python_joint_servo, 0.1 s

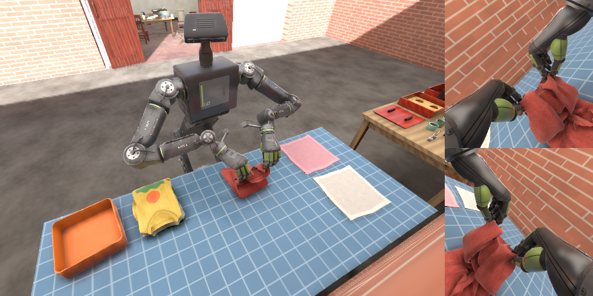R joints 51 46 -69 129 16 -61 58, 466 -65 927, 36 18 -92, 81 42 40, 0, tips 16 38 126, 23 54 127, 4 53 127, -13 47 122, -27 49 109. L joints 49 42 -65 128 18 -64 54, 467 54 929, 34 -17 -92, -82 43 -38, 0, tips 18 -48 123, 21 -63 126, 4 -49 125, -13 -49 122, -28 -51 110. Torso joints 407. Base. Camera 902 -438 1607, -63 38 -68, 51 86 0
right.servo_j([0.891, 0.798, -1.199, 2.243, 0.275, -1.061, 1.005])
right.gripper.move(0.000)
right.move_thumb(0.016, 0.038, 0.126)
right.move_index(0.023, 0.054, 0.127)
right.move_middle(0.004, 0.053, 0.127)
right.move_ring(-0.013, 0.047, 0.122)
right.move_little(-0.027, 0.049, 0.109)
left.servo_j([0.850, 0.737, -1.132, 2.227, 0.306, -1.113, 0.935])
left.gripper.move(0.000)
left.move_thumb(0.018, -0.048, 0.123)
left.move_index(0.021, -0.063, 0.126)
left.move_middle(0.004, -0.049, 0.125)
left.move_ring(-0.013, -0.049, 0.122)
left.move_little(-0.028, -0.051, 0.110)
torso.move(0.407)
base.move(0.000, 0.000, 0.000)

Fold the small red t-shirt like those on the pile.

right.servo_j([1.005, 0.757, -1.194, 2.139, 0.486, -1.082, 0.910])
right.move_thumb(0.019, 0.074, 0.108)
right.move_index(0.019, 0.033, 0.118)
right.move_middle(0.005, 0.042, 0.121)
left.servo_j([0.958, 0.696, -1.124, 2.118, 0.493, -1.136, 0.847])
left.move_thumb(0.019, -0.075, 0.109)
left.move_index(0.020, -0.044, 0.119)
left.move_middle(0.005, -0.041, 0.120)
